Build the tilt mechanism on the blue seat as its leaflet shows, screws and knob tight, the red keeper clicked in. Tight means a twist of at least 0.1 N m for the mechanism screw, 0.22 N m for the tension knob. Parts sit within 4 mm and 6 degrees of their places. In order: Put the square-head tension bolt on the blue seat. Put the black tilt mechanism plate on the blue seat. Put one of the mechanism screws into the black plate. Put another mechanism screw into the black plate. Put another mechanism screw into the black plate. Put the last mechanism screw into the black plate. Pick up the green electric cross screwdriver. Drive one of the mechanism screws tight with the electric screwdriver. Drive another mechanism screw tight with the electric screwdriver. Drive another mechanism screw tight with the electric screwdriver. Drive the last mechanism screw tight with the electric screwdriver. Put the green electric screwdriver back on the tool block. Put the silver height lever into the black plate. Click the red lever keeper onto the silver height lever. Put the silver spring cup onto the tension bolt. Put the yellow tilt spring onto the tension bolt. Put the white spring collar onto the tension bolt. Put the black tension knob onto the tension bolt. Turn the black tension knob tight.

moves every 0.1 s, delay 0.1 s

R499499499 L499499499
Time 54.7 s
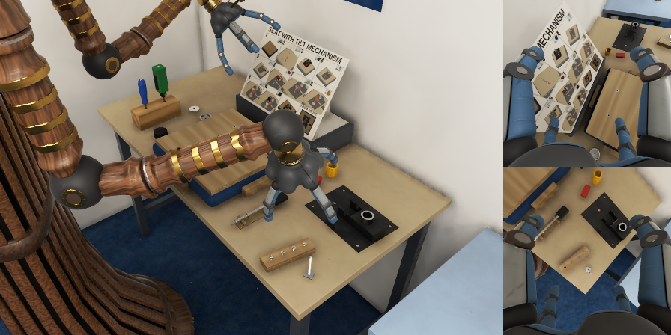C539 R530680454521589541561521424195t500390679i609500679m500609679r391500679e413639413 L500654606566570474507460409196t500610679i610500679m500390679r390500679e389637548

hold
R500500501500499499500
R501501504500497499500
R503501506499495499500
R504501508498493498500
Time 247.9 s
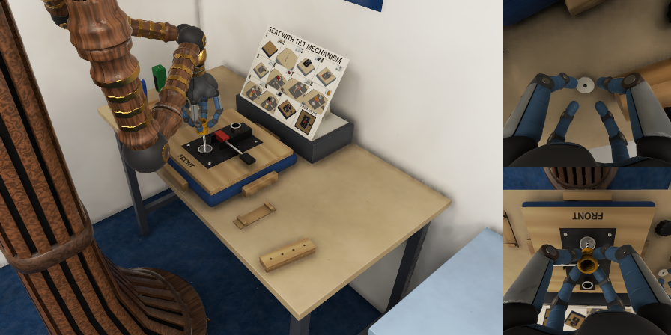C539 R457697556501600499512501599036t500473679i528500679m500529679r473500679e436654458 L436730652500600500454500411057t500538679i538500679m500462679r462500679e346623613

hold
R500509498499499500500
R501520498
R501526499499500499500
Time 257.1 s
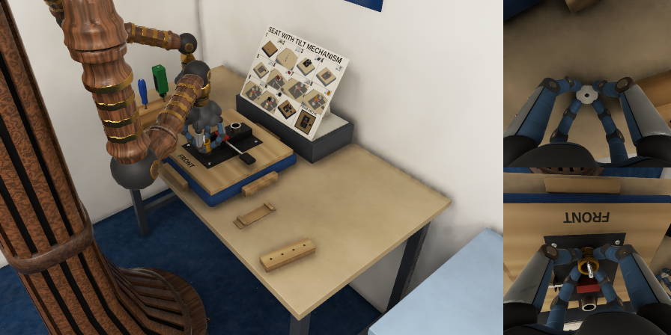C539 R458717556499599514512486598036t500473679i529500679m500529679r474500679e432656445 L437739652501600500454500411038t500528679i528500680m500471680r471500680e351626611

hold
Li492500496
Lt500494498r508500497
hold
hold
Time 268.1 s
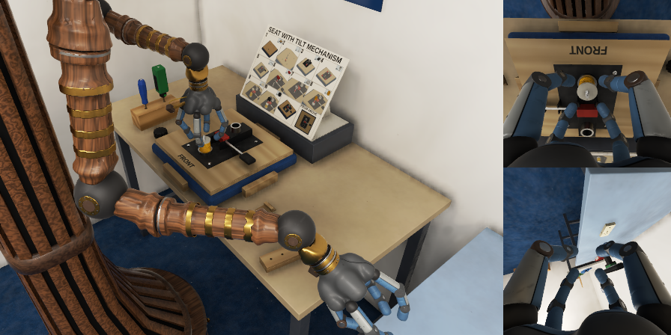C539 R569708378568567470571430503053t500463679i536500679m500536679r463500679e419654421 L457707556500600498401500511068t500543679i544500679m500456679r456499679e369623613

L478490521500497500500
L469506530500495500500
L464514534500494500500e458488512
L463516534500494500500
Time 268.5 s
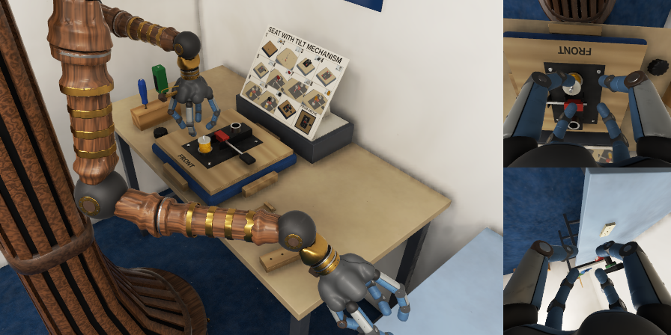C539 R569708378568567470571430503053t500463679i536500679m500536679r463500679e419654421 L447705566500600499400500505068t500543679i544500679m500456679r456499679e354619618

L464516535501494500500
R499500500 L465515534501494500500
L466515534500494500500
L465515534500494501500
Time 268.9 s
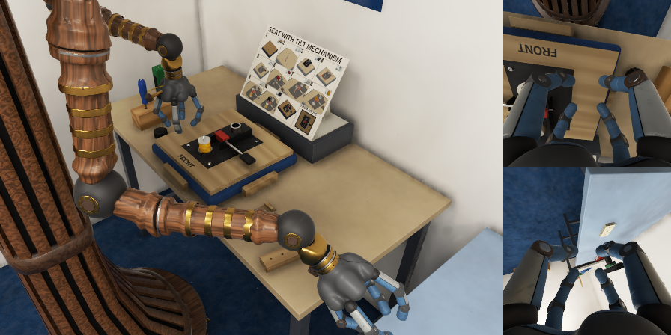C539 R568708378568567470571430503053t500463679i536500679m500536679r463500679e419653421 L432712581500600499400500496068t500543679i544500679m500456679r456499679e336613620

L465515534501494501500
L465515534501494500500
L466515533501494500500
L468514530500495500500
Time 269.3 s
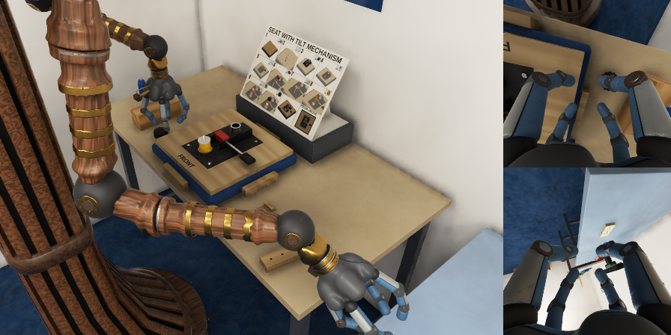C539 R568708378568567470571430503053t500463679i536500679m500536679r463500679e419654421 L416719597500600500401500487068t500543679i544500679m500456679r456499679e321608619

L478516520500497500500
L489517510
L497511502
hold
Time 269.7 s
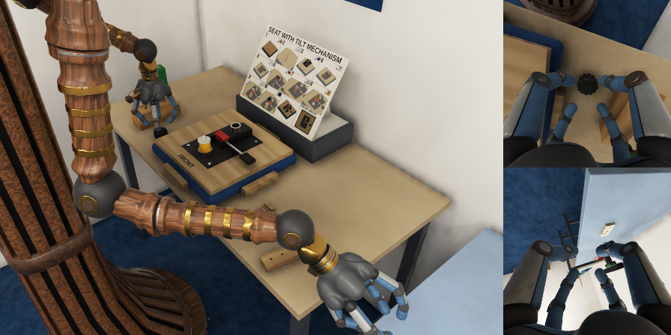C539 R568708378568567470571430503053t500463679i536500679m500536679r463500679e419654421 L408726604500600500401500483068t500543679i544500679m500456679r456499679e317608617

hold
hold
hold
hold
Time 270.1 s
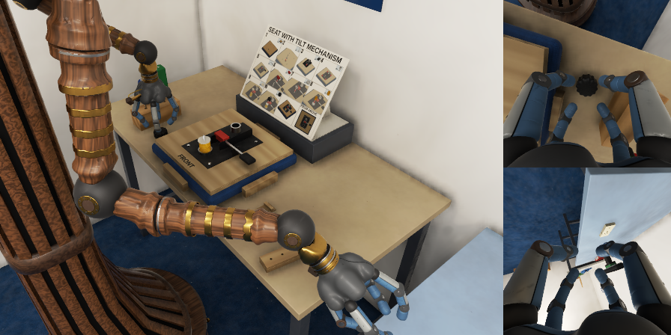C539 R568708378568567470571430503053t500463679i536500679m500536679r463500679e419654421 L408726604500600500401500483068t500543679i544500679m500456679r456499679e317608617

L500508499500499500500
L500516499
L500519499501499500500
L500519499
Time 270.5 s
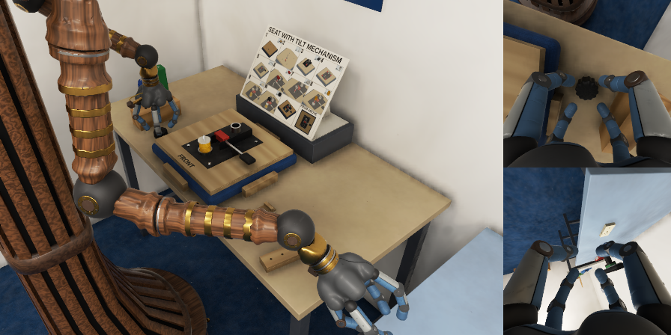C539 R568708378568567470571430503053t500463679i536500679m500536679r463500679e419654421 L408732604500600500402500482068t500543679i544500679m500456679r456499679e318611616

L500515499
L499510499500500500500
L499505500
hold
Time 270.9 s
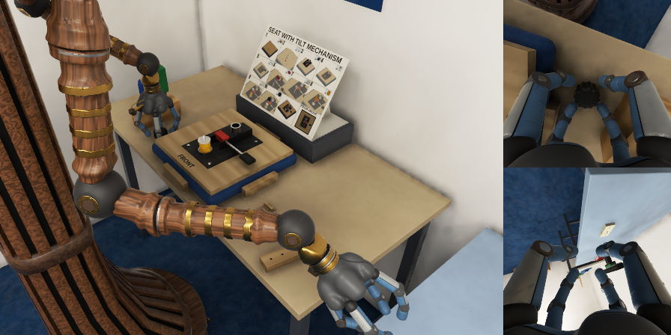C539 R568708378568567470571430503053t500463679i536500679m500536679r463500679e419654421 L408737604500600500402500482068t500543679i544500679m500456679r456499679e320613614

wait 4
L500499499
hold
hold
hold
L499499499t500494499i494500499m500504500r506501499
hold
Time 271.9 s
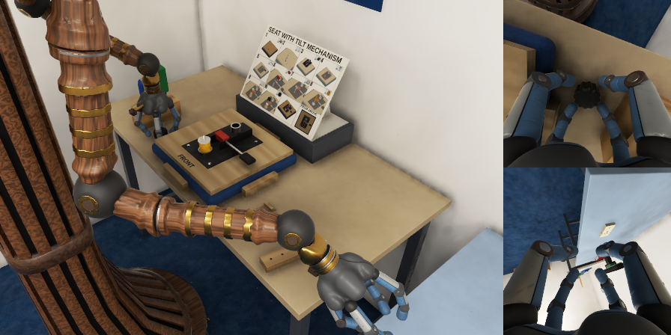C539 R568708378568567470571430503053t500463679i536500679m500536679r463500679e419654421 L409737604500600500402500481066t500542679i543500679m500457679r457500679e320613614

Lt500494500i494500500m500504501r506500500
Lt500495500i495500500m500504500r505500500
Lt500495500i495500500m500505500r505500500
Lt500495500i495500500m500506500r505500500
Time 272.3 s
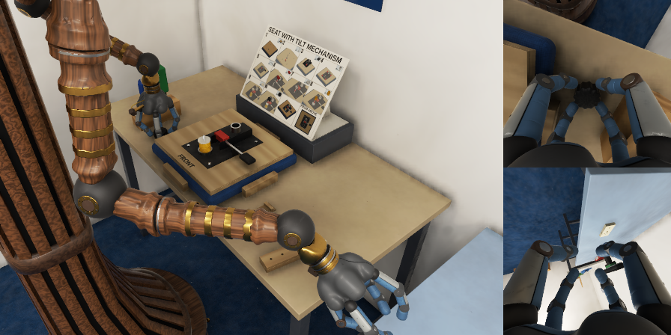C539 R568708378568567470571430503053t500463679i536500679m500536679r463500679e419654421 L408737604500600500402500481053t500534679i536500679m500462679r464500679e320613614

Lt500495500i495500500m500505500r505500500
Lt500498500i495500500m500501500r501500500
Lt500495498i492500497m500508497r508500497
Lt500490494i484500492m500517492r516500492
Lt500485492i478500488m500524488r523500488
Li479500489m500522489r522500489
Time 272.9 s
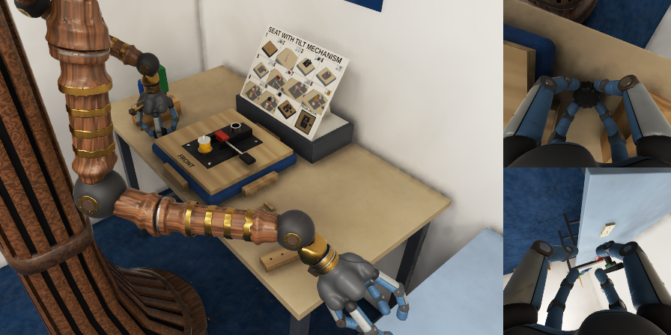C539 R568708378568567470571430503053t500463679i536500679m500536679r463500679e419654421 L408737604500600500402500481046t500531678i532500679m500465679r467500678e320613614

Lm500521490
hold
hold
L501488498500497500500
L505475496500493500500
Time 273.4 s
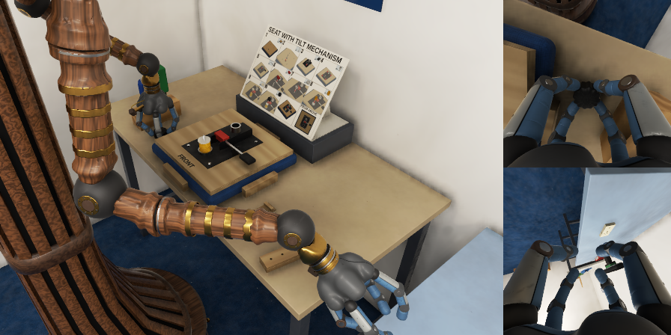C539 R568708378568567470571430503053t500463679i536500679m500536679r463500679e419654421 L409735604500600500402500480046t500531678i532500678m500466678r467500678e319613614

L514467492500485500500
L525464486500478500500
L534470480500474500500
L539480476500471500500
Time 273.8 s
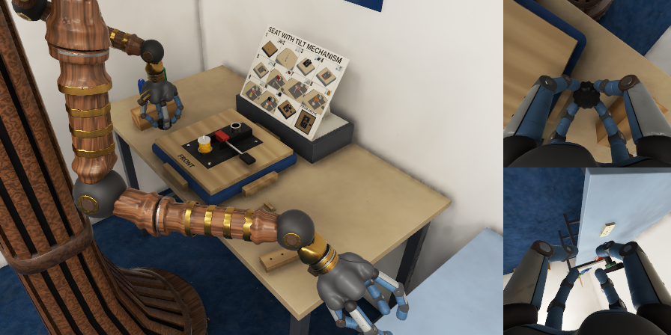C539 R568708378568567470571430503053t500463679i536500679m500536679r463500679e419654421 L419721599500600500412500452046t500531678i532500678m500466678r467500678e321618610

L539485473500470500500
L536485471501471500500
L533482470501471500500
L531479469500471500500
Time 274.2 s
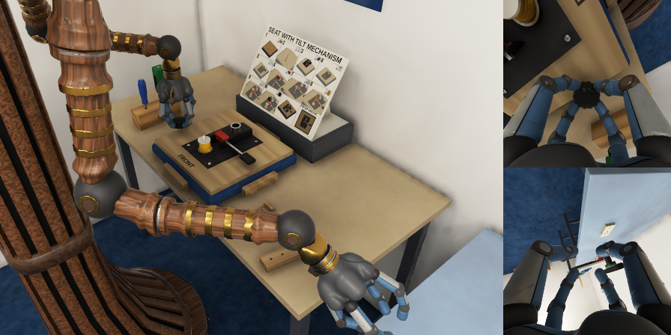C539 R569708378568567470571430503053t500463679i536500679m500536679r463500679e419654421 L435714587500600500443500418046t500531678i532500678m500466678r467500678e332633597

L528477468500471500500
L527477467501471500500
L526477465501471500500
L525477462501472500500
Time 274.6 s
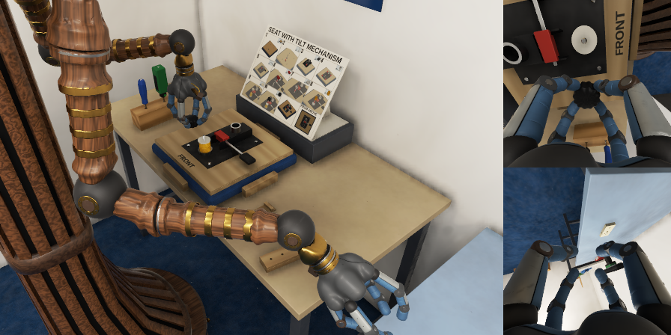C539 R569708378568567470571430503053t500463679i536500679m500536679r463500679e419654421 L448704573499600499484499401046t500531678i532500678m500466678r467500678e345646579

L524477460501473500500
L521479462501476500500
L514492472501483499500
L507505485500490499500
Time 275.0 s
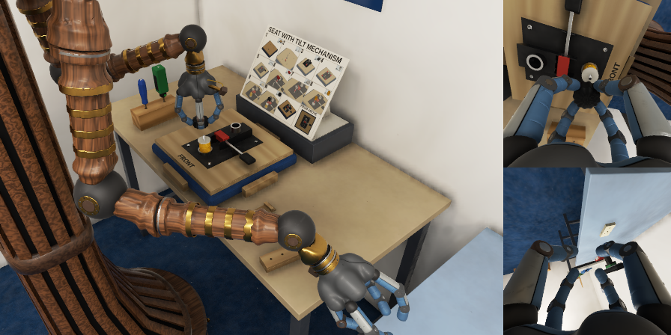C539 R569709378568567470571430503053t500463679i536500679m500536679r463500679e419653421 L458697557499600500519500402046t500531678i532500678m500466678r467500678e357653561

L501506495
L499502500500499500500
hold
hold
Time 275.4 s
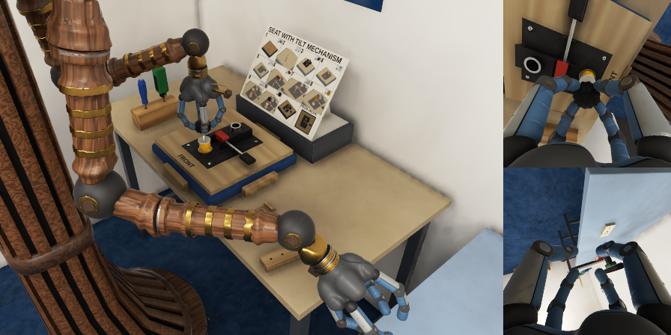C539 R569708378568567470571430503053t500463679i536500679m500536679r463500679e419653421 L458698556499600500524500403046t500531678i532500678m500466678r467500678e358653559

hold
hold
hold
L497500501
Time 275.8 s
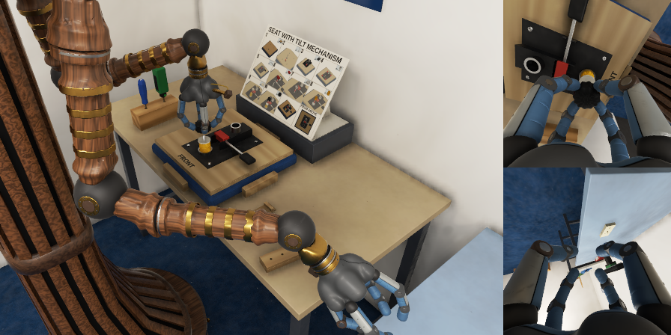C539 R569708378568567470571430503053t500463679i536500679m500536679r463500679e419654421 L458698556499600500523500403046t500531678i532500678m500466678r467500678e358653559

hold
Li479499490m499521491r521500490
L499499500
hold
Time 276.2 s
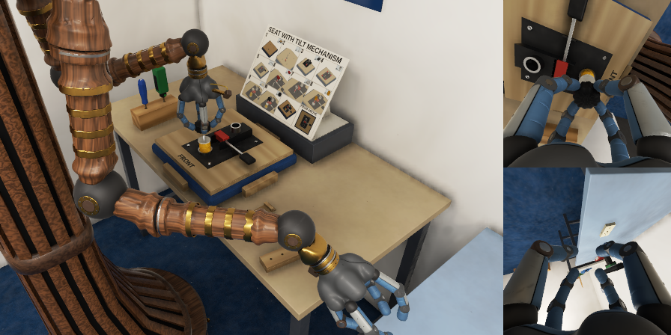C539 R569708378568567470571430503053t500463679i536500679m500536679r463500679e419654421 L458699556499600500523500403046t500531678i532500678m500466678r467500678e357653559

L499502500
L498506500
L498509500
L498510500499500499500
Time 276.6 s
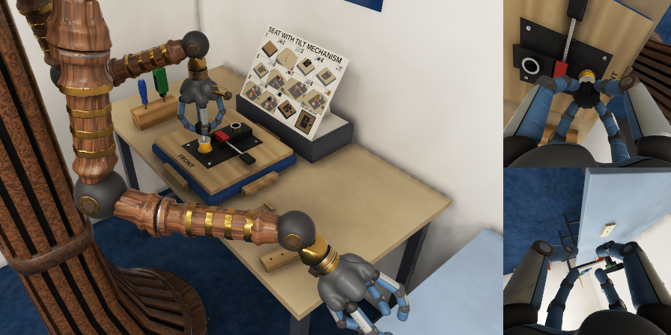C539 R569708378568567470571430503053t500463679i536500679m500536679r463500679e419654421 L458701556499600500523500403046t500531678i532500678m500466678r467500678e357653560

L499507500
L499503500
hold
hold
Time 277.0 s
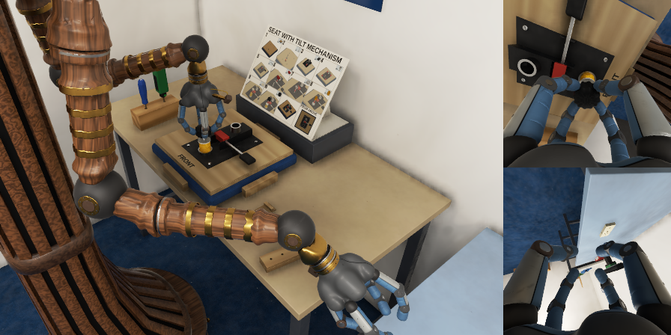C539 R569708378568567470571430503053t500463679i536500679m500536679r463500679e419654421 L458703556500600499523499403046t500531678i532500678m500466678r467500678e356652561

hold
L499502500500500501500
L499504500
L499505500
L498505500
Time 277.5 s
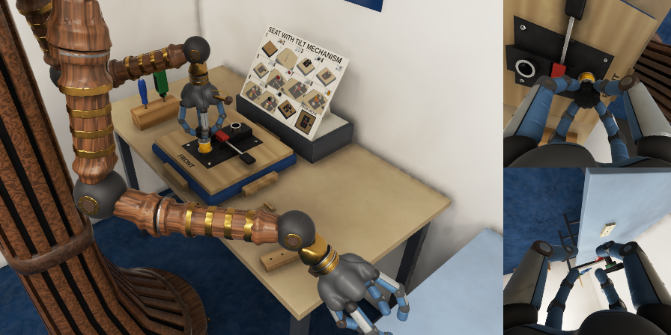C539 R569708378568567470571430503053t500463679i536500679m500536679r463500679e419654421 L458705556499600499523499403046t500531678i532500678m500466678r467500678e357653560

L498505500
L498505500499500500500
L498503500
hold
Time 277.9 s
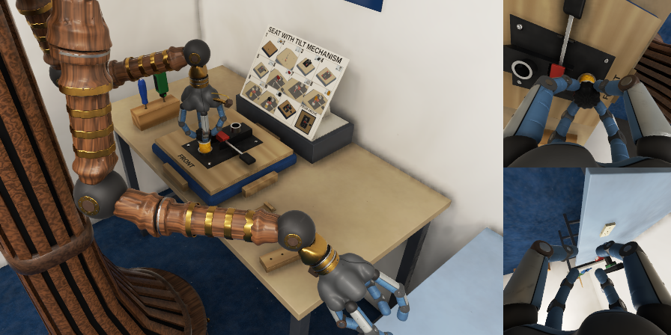C539 R569708378568567470571430503053t500463679i536500679m500536679r463500679e419653421 L458707556499600498523499403046t500531678i532500678m500466678r467500678e356652561

hold
L499500500500515500500
L499501500500532500500
L498501501499542499500
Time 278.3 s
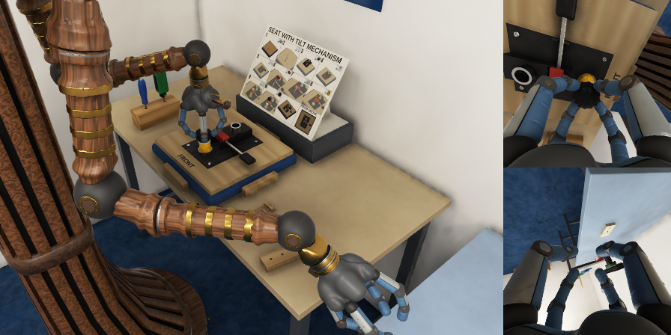C539 R569708378568567470571430503053t500463679i536500679m500536679r463500679e419653421 L458707556498600499500499400046t500531678i532499678m499466678r467500678e356651566

L498500501498548499500
L499500501499551500500
L499501500499551499500
L499501500498551499500
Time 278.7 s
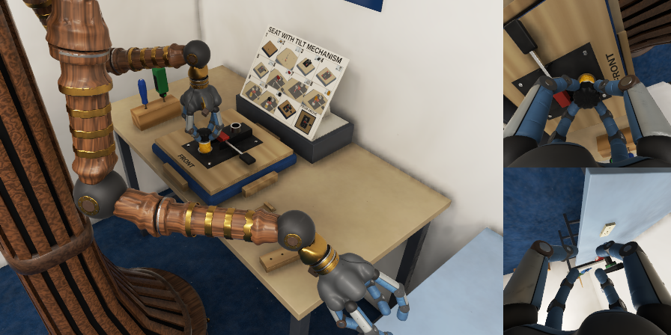C539 R569708378568567470571430503053t500463679i536500679m500536679r463500679e419654421 L458707556499600500432499427046t500531678i532499678m499466678r467501678e359644585

L499500501498551500500
L499500500499551500500
L500501500498552499500
L500501500498552499500
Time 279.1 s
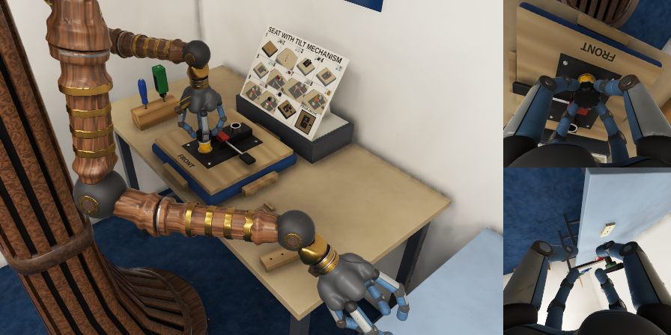C539 R569708378568567470571430503053t500463679i536500679m500536679r463500679e419654421 L458707556498600499400498497045t500531678i532500678m499466678r467501678e366631604

L500500500498551499500t500486494i479500490r521498490
L500500500498551499500
L500501499498551499500
L500501499499551499500
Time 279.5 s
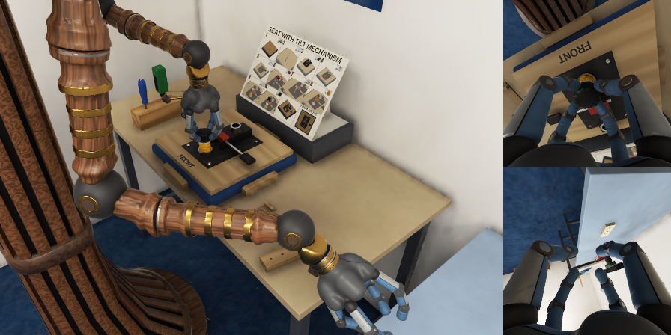C539 R569708378568567470571430503053t500463679i536500679m500536679r463500679e419654421 L458707556499600499426500568045t500531678i532500678m500466678r467501678e376617617

L500500499499551499500
L500501499498551499500
L500501499498551500500
L499500498498552500500
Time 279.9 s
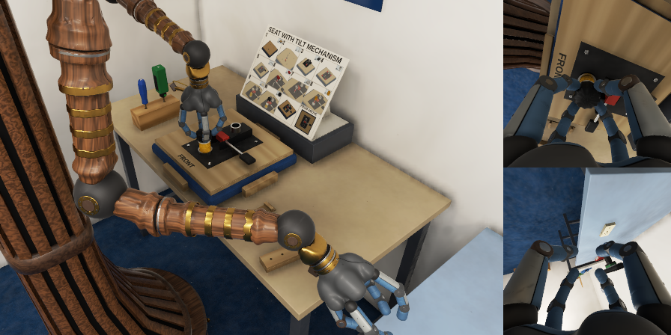C539 R569708378568567470571430503053t500463679i536500679m500536679r463500679e419653421 L458707556499600500495500600046t500531678i532500678m500466678r467500678e389602625

L499501498498552499500
L499501498498551499500
L499500498498551499500
L499500498498551500500
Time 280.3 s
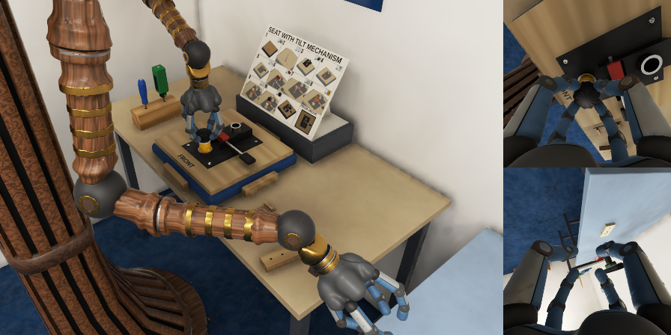C539 R569708378568567470571430503053t500463679i536500679m500536679r463500679e419653421 L458707556499600499567501574046t500531678i532500678m500466678r467500678e402587628

L499501498499551500500e533466497
L498501498499551499500
L498501498498551499500
L498501499498551500500
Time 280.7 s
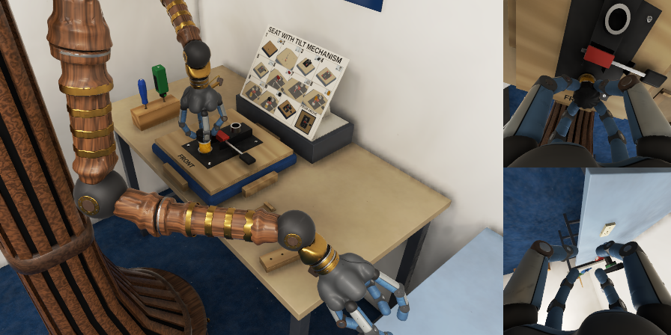C539 R569708378568567470571430503053t500463679i536500679m500536679r463500679e419654421 L458707556499600499600501505045t500531678i532500678m500466678r467500678e416573626

L498501499499551500500
L498501499499551500500
L498500499498550500500
L498500499498545500500
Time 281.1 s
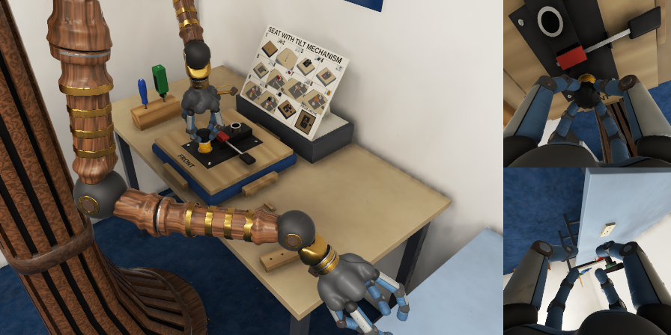C539 R569708378568567470571430503053t500463679i536500679m500536679r463500679e419654421 L458707556499600499575500434045t500531678i532500678m500466678r467500678e429560620

L498501499499537500500
L498500500499521500500
hold
hold
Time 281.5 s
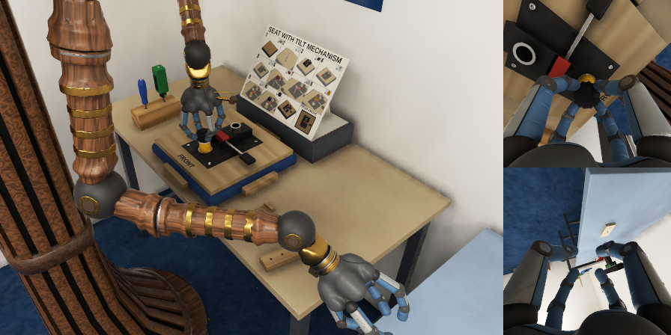C539 R569708378568567470571430503053t500463679i536500679m500536679r463500679e419654421 L458707556499600499547500412045t500531678i532500678m500466678r467500678e434555616

L498501500t500490495i484500492m500516493r516499493
Lt500497499i494500498m500506498r506500498
L498500500500500500500t500501500i501500500m500499500r499500500
Lt500501500i501500500m500499500r499500500
L499501500t500502500i502500500m500499500r499500500
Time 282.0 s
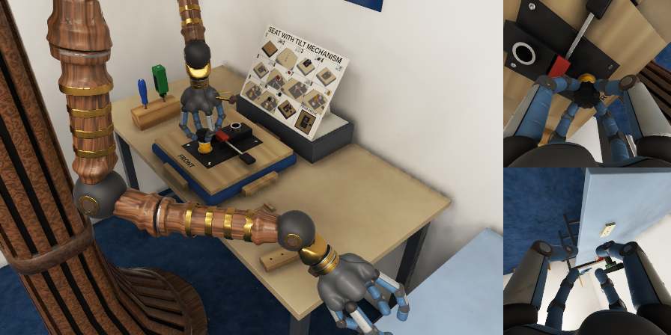C539 R569708378568567470571430503053t500463679i536500679m500536679r463500679e419654421 L458707556499600499547500412049t500532679i534500679m500464679r465500679e434555616

Lt500502500i502500500m500498500r498500500
Lt500507500i506500500m500495500r494500500
L498500500t500508500i508500500m500492500r491500500
Lt500507500m500494500r494500500
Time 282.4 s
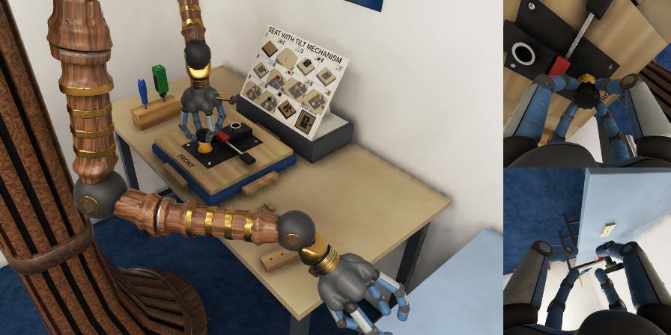C539 R569708378568567470571430503053t500463679i536500679m500536679r463500679e419654421 L458708556499600499548500412057t500537679i537500679m500461679r462500679e434555616

Lm500498500
L499499500500497500500
L499499500500485500500
L498500500500471500500
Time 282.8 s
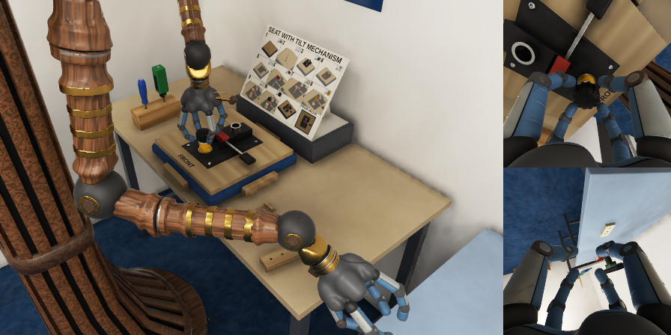C539 R569708378568567470571430503053t500463679i536500679m500536679r463500679e419653421 L458708556498600499552500414066t500542679i543500679m500457679r457500679e433556617

L498500501501459500500
L498500501501452500500
L498500500501450500500e473526515
L499499500501449500500
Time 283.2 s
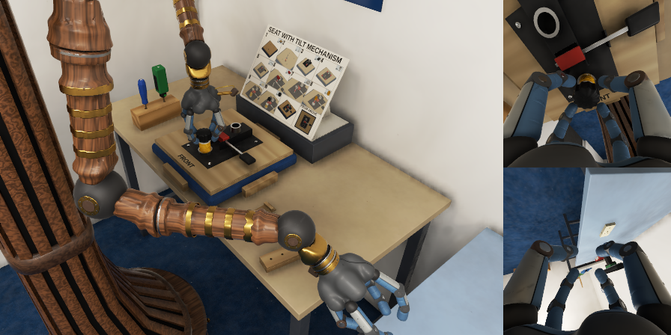C539 R569708378568567470571430503053t500463679i536500679m500536679r463500679e419654421 L458708556499600499593501463066t500542679i543500679m500457679r457500679e421567624

L499499500501449501500
L498500500500450501500
L499500500501450500500
L499500500501449500500
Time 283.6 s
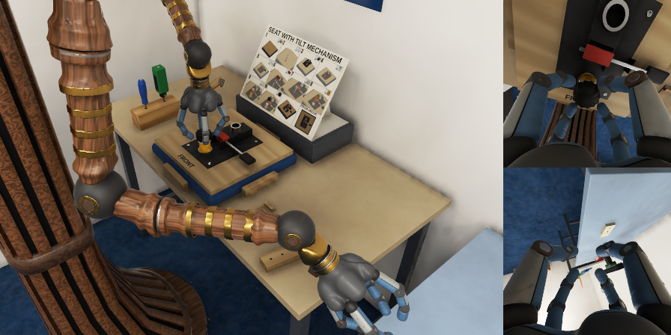C539 R569708378568567470571430503053t500463679i536500679m500536679r463500679e419654421 L458708556498600498592502539066t500542679i543500679m500457679r457500679e408581628

L498500499501449500500
L498500500501450500500
L499500500501450501500
L499500500501449501500
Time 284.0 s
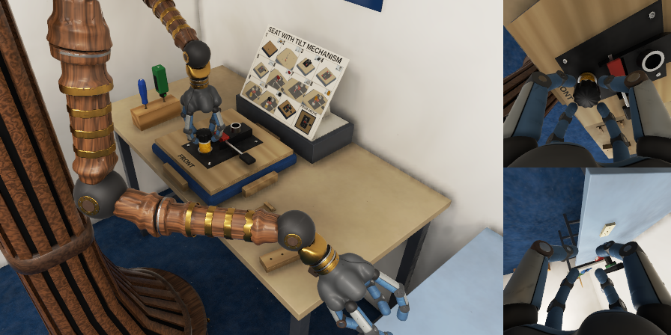C539 R569708378568567470571430503053t500463679i536500679m500536679r463500679e419654421 L458708556499600498538502592066t500542679i543500679m500457679r457500679e394596627

L499500499501449500500e474532490
L499500499501450500500
L499500500501450501500
L499500500501450501500
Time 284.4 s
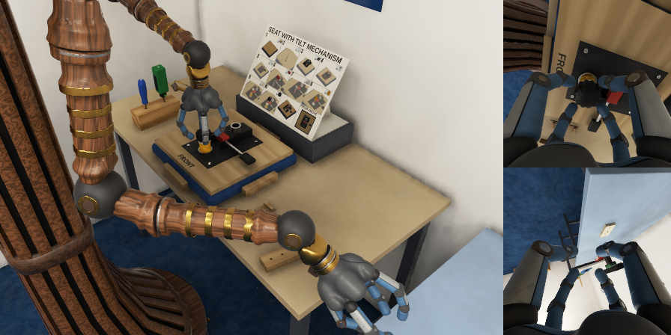C539 R569708378568567470571430503053t500463679i536500679m500536679r463500679e419654421 L458708556499600498462501593066t500542679i543500679m500457679r457500679e381610621

L499500499501450500500
L499500499501449500500
L499500500501449501500
L498500500501450501500
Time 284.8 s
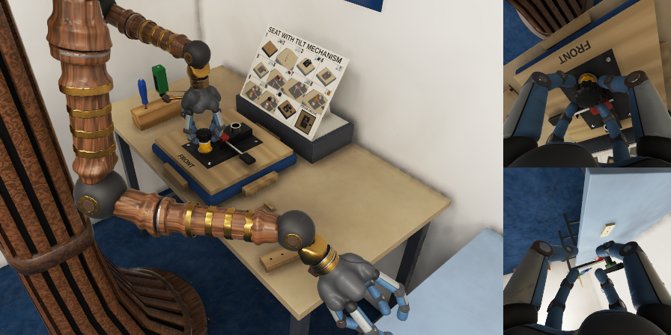C539 R569708378568567470571430503053t500463679i536500679m500536679r463500679e419654421 L458708556499600498408500539066t500542679i543500679m500457679r457500679e370626610

L498500499502450501500
L499499499502449501500
L499500499501449500500
L499500500501450500500
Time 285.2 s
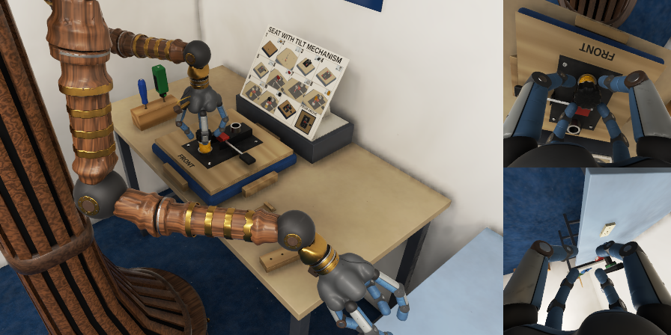C539 R569708378568567470571430503053t500463679i536500679m500536679r463500679e419654421 L458708556498600498407498463066t500542679i543500679m500457679r457500679e361640592

L499500500502450501500
L499500500502451501500
L499500499501456501500
L499499499501464500500
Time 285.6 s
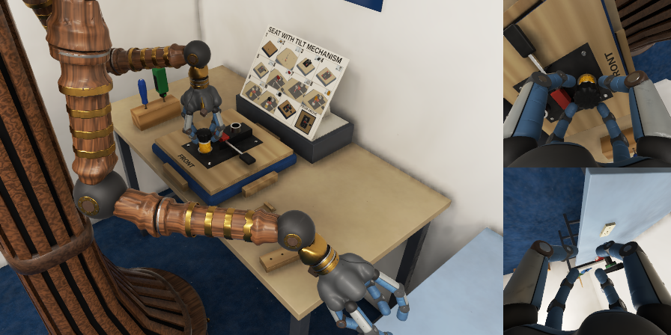C539 R569708378568567470571430503053t500463679i536500679m500536679r463500679e419654421 L458708556499600498458497409066t500542679i543500679m500457679r457500679e357649573

L499499500501480500500
L498500500501494500500
L498500501
hold
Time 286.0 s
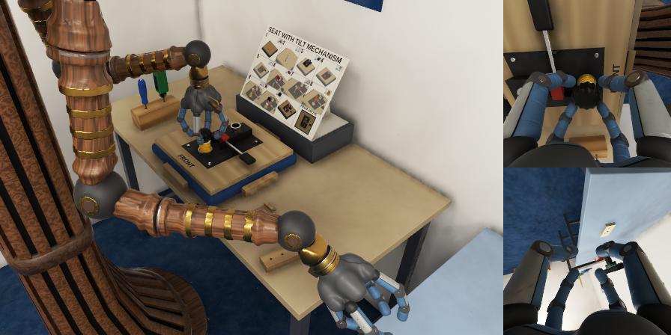C539 R569708378568567470571430503053t500463679i536500679m500536679r463500679e419654421 L458708556499600498483498401066t500542679i543500679m500457679r457500679e356651568

Lt500498500i498500500m500503500r503500500
Lt500496500i496500500m500505500r505500500
Lt500496500i496500500m500505500
Lt500496500i495500500m500505500r505500500
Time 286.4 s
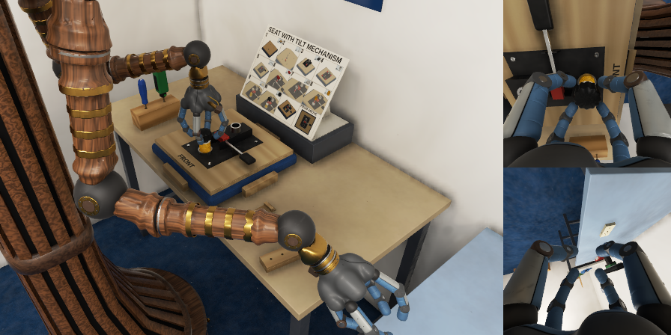C539 R569708378568567470571430503053t500463679i536500679m500536679r463500679e419654421 L458708556499600499483498402060t500540679i540500679m500460679r460500679e356651568

Lt500496500i495500500m500505500r505500500
Lt500496500i495500500m500505500r505500500
Lt500496500i495500500m500502500r505500500
Lt500496500i495500500m500499500r500499500
